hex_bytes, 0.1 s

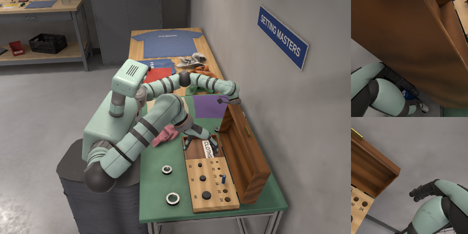R 70 649 680, 0 100 0, 99 0 -16, 81, tips 13 -10 103, 18 89 104, 3 90 105. L 302 925 1137, -16 98 -14, -67 0 74, 6, tips 13 -29 104, 18 -46 105, 4 -50 106. Base. Camera 1847, -1 60 80, 100 2 0

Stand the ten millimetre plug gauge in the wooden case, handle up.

8008008008008008000008008008008008008008008008007EB81B7D8800800800FFF800800800800800800800800800800800800
